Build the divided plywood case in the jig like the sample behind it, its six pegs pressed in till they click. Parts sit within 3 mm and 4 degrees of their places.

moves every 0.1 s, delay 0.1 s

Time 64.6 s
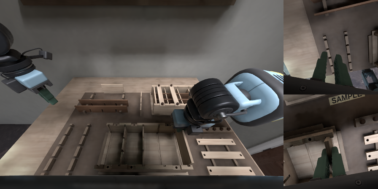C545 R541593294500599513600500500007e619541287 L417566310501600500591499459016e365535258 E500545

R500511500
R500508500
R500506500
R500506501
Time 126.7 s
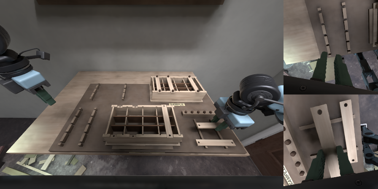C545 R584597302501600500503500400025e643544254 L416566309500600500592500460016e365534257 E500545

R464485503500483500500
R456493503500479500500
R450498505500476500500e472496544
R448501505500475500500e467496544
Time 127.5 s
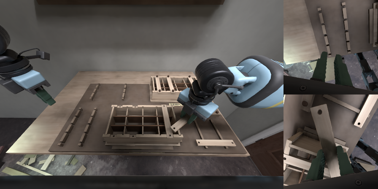C545 R546589304502600500562499422025e620541286 L416566309500600499592500460016e365534257 E500545

R447501504500474501500
R448501504500474500500e452498525
R448502504500475500500e451497521
R448502504500475500500
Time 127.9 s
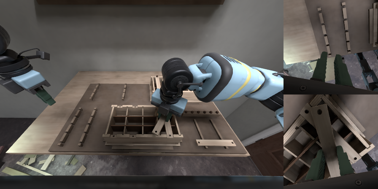C545 R523590306502600500588499452025e599541299 L416566309500600499592500460016e365534257 E500545

R451503504501476500500
R456505504501478501500
R465506503500483501500
R474507502500487500500
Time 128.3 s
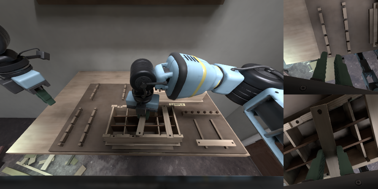C545 R501591308501600501599499486025e578541305 L416566309500600499592500460016e365534257 E500545

R484507501500492500500
R493506501500496501500
R498503501
hold
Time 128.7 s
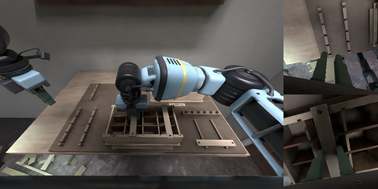C545 R493594308501600501600499500025e570543306 L416566309500600499592500460016e365534257 E500545

hold
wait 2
R500501499
R500502499
R500504499
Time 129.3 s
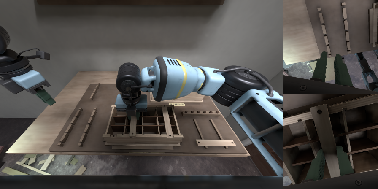C545 R493594308500600501600500500025e570543306 L416566309500600499592500460016e365534257 E500545

R500505500
R500506500
R500506500
R500506500
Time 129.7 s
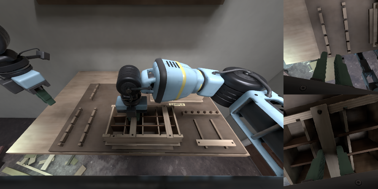C545 R493596308500600501600500500025e570544306 L416566309500600499592500460016e365534257 E500545

R500503501
R500501500
R500501500500500500500
hold
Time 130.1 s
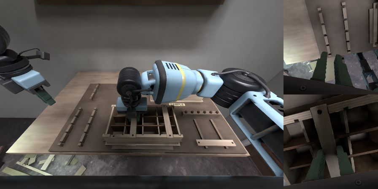C545 R493598308500600501600500500025e570545306 L416566309500600499592500460016e365534257 E500545

R500501500
hold
hold
R500501500500500500523
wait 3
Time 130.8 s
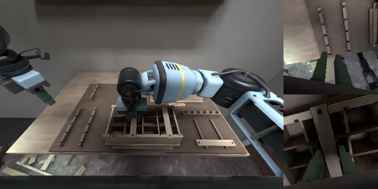C545 R493598308500600501600500500033e570545306 L416566309500600499592500460016e365534257 E500545

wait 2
R500499500
R500498500
R500492500
R500484500
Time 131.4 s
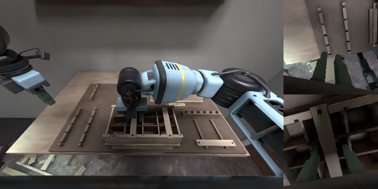C545 R493597308500600501600500500048e570545306 L416566309500600499592500460016e365534257 E500545

R504479499500502500500
R511477497500505500500
R521479495500510500500
R531486493500515500500
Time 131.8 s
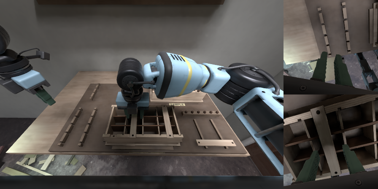C545 R495589307500600501600500497048e572540305 L416566309500600499592500460016e365534257 E500545

R539495492500519500500
R547503490499523500500
R551508489499525500500e550502485
R552509489500525499500
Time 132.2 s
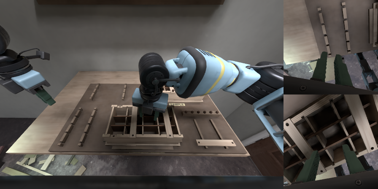C545 R512586304500600501595500469048e589539303 L416566309500600499592500460016e365534257 E500545

R551509489500525499500
R551509489500525500500
R552509489500525500500
R552509489499526500500
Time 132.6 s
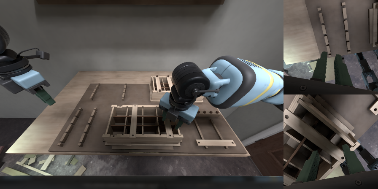C545 R535590299501600501576500435048e611541292 L416565309500600499592500460016e365534256 E500545

R551510488499526500500
R551509489500525500500e542501453
R551509489500525500500
R551509489500525500500
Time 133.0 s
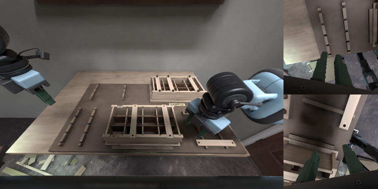C545 R558594294501600500546500411048e632543274 L416565309500600499592500460016e365534256 E500545

R548512489499523500500
R542514491499520500500
R533516494500516499500
R523517496500511499500
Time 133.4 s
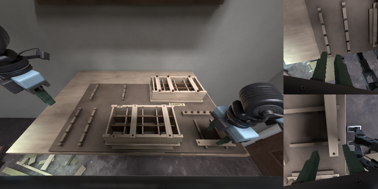C545 R578599290500600499512499401048e644545251 L416566309500600499592500460016e365534257 E500545

R513515498500507500500
R506512499
R501507500
R500503500
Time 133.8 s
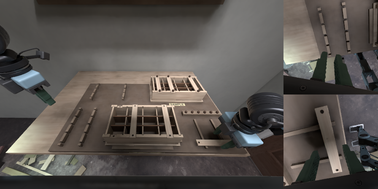C545 R585605289500600499500499400048e647546243 L416566309500600499592500460016e365534257 E500545

hold
hold
R500503500
R499507500
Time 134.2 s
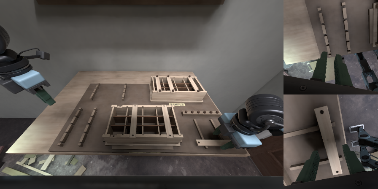C545 R585606289501600499500499400048e647546243 L416566309500600499592500460016e365534257 E500545

R499512501
R500515501
R500513500
R500509500
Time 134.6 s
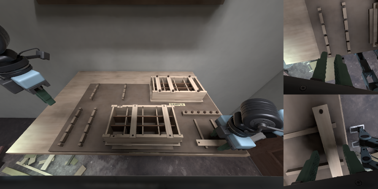C545 R585611289501600499500499400048e647547244 L416566309500600499592500460016e365534257 E500545

hold
hold
hold
hold
R500500500500500500460
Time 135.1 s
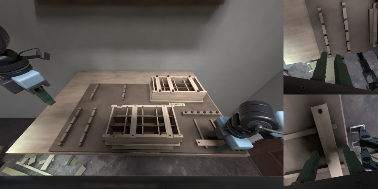C545 R585613289501600499500499400048e646548244 L416566309500600499592500460016e365534257 E500545

R500500500500500500460
R500500500500500500460
R500500500500500500471
hold
